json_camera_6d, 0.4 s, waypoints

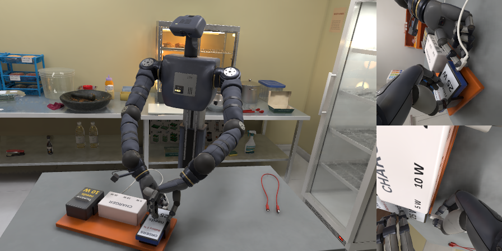R -86 293 963, 79 31 -53, -6 90 44, 0, tips 15 39 124, 16 57 125, 6 45 63, -10 43 56, -22 42 51. L -85 300 873, -21 95 -24, 96 16 -22, 28, tips 15 -25 124, 21 -68 126, 4 -68 125, -12 -69 122, -28 -71 109. Base. Camera 666, 6 -93 -35
{"right": {"position": [-0.086, 0.293, 0.963], "rotation": [-0.615, 0.312, -0.724, -0.060, 0.897, 0.437], "gripper": 0.000, "thumb": [0.015, 0.039, 0.124], "index": [0.016, 0.057, 0.125], "middle": [0.006, 0.045, 0.063], "ring": [-0.010, 0.043, 0.056], "little": [-0.022, 0.042, 0.051]}, "left": {"position": [-0.085, 0.300, 0.873], "rotation": [0.167, 0.281, 0.945, 0.962, 0.162, -0.218], "gripper": 0.028, "thumb": [0.015, -0.025, 0.124], "index": [0.021, -0.068, 0.126], "middle": [0.004, -0.068, 0.125], "ring": [-0.012, -0.069, 0.122], "little": [-0.028, -0.071, 0.109]}, "base": [0.000, 0.000, 0.000]}

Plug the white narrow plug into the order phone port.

{"right": {"position": [-0.090, 0.297, 0.956], "rotation": [-0.589, 0.347, -0.730, -0.057, 0.883, 0.465], "gripper": 0.000, "thumb": [0.021, 0.065, 0.112], "index": [0.021, 0.029, 0.111], "middle": [0.006, 0.045, 0.063], "ring": [-0.010, 0.043, 0.056], "little": [-0.021, 0.042, 0.051]}, "left": {"position": [-0.087, 0.311, 0.877], "rotation": [0.177, 0.268, 0.947, 0.963, 0.149, -0.223], "gripper": 0.033, "thumb": [0.015, -0.026, 0.125], "index": [0.024, -0.079, 0.127], "middle": [0.004, -0.069, 0.125], "ring": [-0.012, -0.069, 0.122], "little": [-0.028, -0.071, 0.109]}, "base": [0.000, 0.000, 0.000]}
